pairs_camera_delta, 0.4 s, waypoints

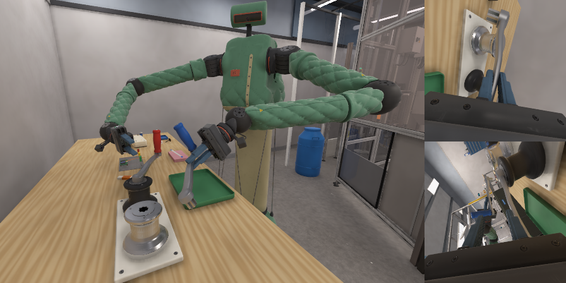R -311 23 744, 73 32 -61, 2 87 48, 42. L -59 62 564, -70 63 -32, -50 -76 -41, 12. Camera 394, 0 -97 -25

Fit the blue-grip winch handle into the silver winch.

R: position x=+0 y=+0 z=+0 rotation rx=+0.0 ry=+0.0 rz=+0.1 | L: position x=-52 y=-5 z=+3 rotation rx=-1.5 ry=+3.6 rz=+25.3 grip=-12
